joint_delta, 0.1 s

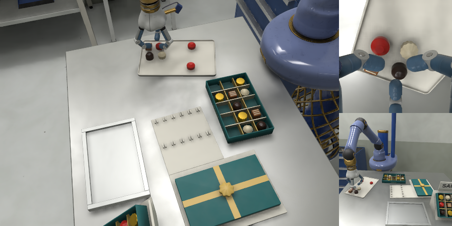R joints 19 44 20 89 -17 52 -69, 574 -50 945, -2 0 -100, 24 97 0, 31, tips 0 -24 133, 21 12 132, -20 12 132. Torso joints 595. Camera 581 743 1657, -2 -58 -82, -99 12 -6

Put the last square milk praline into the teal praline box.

R513528498447492516468499t500500499i500500500m500500500
